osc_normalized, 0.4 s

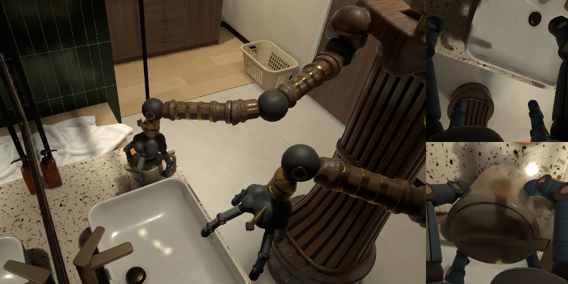R 901 -327 127, 14 0 -99, -70 71 -10, 124, tips 0 -72 179, 70 -1 179, 0 72 179, -73 -1 179. L 834 234 377, 30 -11 -95, 89 -32 32, 195, tips 0 110 179, 110 0 179, 0 -110 179, -110 0 179. Camera 1207 618 1188, -40 -62 -68, -87 48 7

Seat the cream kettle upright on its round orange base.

[0.002, -0.008, 0.195, -0.002, 0.005, 0.013, -0.11, 0.000, 0.000, 0.000, 0.000, 0.000, 0.000, 0.000, 0.000, 0.000, 0.000, 0.000, 0.000, 0.006, -0.008, -0.003, 0.000, 0.000, 0.000, -1.00, 0.000, 0.000, 0.000, 0.000, 0.000, 0.000, 0.000, 0.000, 0.000, 0.000, 0.000, 0.000]
